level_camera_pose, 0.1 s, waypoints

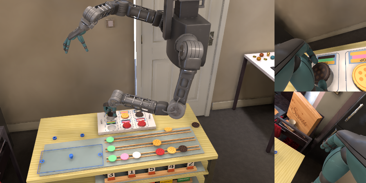R -355 607 1395, 0 100 0, -99 0 -16, 96, tips 15 -12 123, 21 106 124, 4 106 125, -13 107 122. L -177 1048 1355, 1 100 -1, 63 -1 -78, 27, tips 16 -19 107, 16 -77 108, 6 -43 66, -10 -41 59. Base. Camera 1095, 0 54 84, 100 1 0
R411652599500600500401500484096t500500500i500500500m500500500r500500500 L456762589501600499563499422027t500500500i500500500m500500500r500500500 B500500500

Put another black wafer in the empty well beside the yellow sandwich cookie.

L454765589500600500563499422012t500498499i500504499
